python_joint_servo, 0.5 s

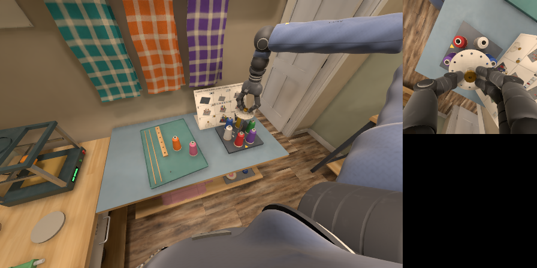R joints 124 62 -127 108 -80 12 103, 687 -503 266, 0 0 -100, 88 48 0, 24, tips 0 -24 176, 15 22 177, -15 23 178. Torso joints 774. Base. Camera 132 -34 760, 65 -21 -73, -31 -95 0
arm.servo_j([2.167, 1.087, -2.215, 1.878, -1.394, 0.215, 1.795])
arm.gripper.move(0.024)
arm.move_thumb(0.000, -0.024, 0.176)
arm.move_index(0.015, 0.022, 0.177)
arm.move_middle(-0.015, 0.023, 0.178)
torso.move(0.774)
base.move(0.000, 0.000, 0.000)

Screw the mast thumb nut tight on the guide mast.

arm.servo_j([2.203, 1.071, -2.272, 1.874, -1.364, 0.232, 0.850])
arm.gripper.move(0.027)
arm.move_thumb(0.000, -0.025, 0.177)
arm.move_index(0.015, 0.024, 0.178)
arm.move_middle(-0.015, 0.024, 0.178)
